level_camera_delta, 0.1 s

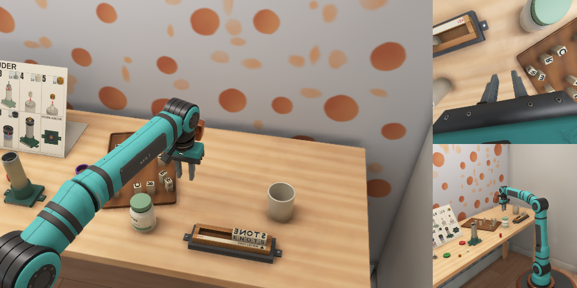R -102 972 995, 0 100 -1, -96 1 28, 28. Camera 1118, -1 65 76, 100 1 0

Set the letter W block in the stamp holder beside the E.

R469505535500545500500
